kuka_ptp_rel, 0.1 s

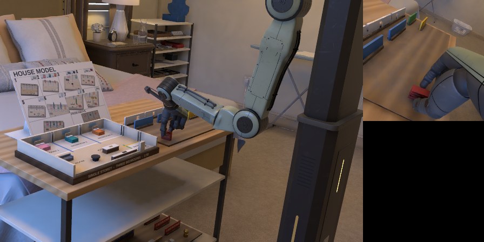R joints -6 4 100 -38 -92 94, 563 -76 46, 26 1 -97, 3 -100 0, 13, tips 19 33 149, 21 79 150, 8 52 89, -13 48 80. Torso joints 725. Base. Camera -541 1330 658, 57 -77 -30, -78 -61 10

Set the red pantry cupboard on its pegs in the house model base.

PTP_REL {A1 0.00, A2 -0.03, A3 0.05, A4 0.00, A5 -0.01, A6 -0.01}
GRIP(9.2)
SET_thumb({thumb_x 0.0, thumb_y 3.1, thumb_z 0.0})
SET_index({index_x 0.1, index_y -2.7, index_z 0.0})
